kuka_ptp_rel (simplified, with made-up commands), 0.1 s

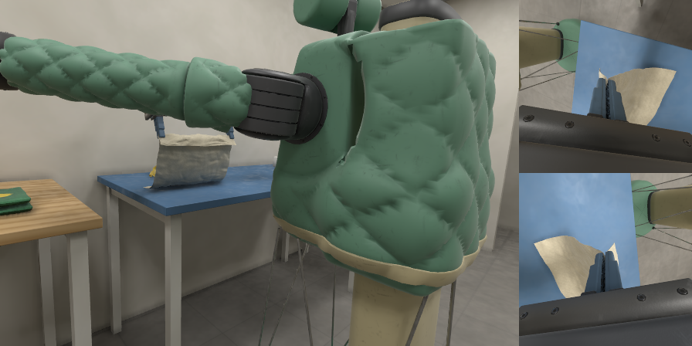R joints 117 38 -111 109 127 -89 -27, 652 -116 1012, -35 0 -94, -94 0 35, 2. L joints 100 49 -89 112 -63 104 -24, 644 202 1013, -35 0 -94, 94 0 -35, 2. Torso joints 545. Base. Camera -346 670 1040, 71 -69 -14, -69 -72 4

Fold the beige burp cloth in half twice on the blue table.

R: PTP_REL {A1 0.96, A2 0.10, A3 0.41, A4 0.09, A5 0.62, A6 -0.73, A7 0.30}
R: GRIP(4.5)
L: PTP_REL {A1 1.20, A2 -0.02, A3 0.05, A4 -0.06, A5 1.17, A6 0.54, A7 0.29}
L: GRIP(3.7)
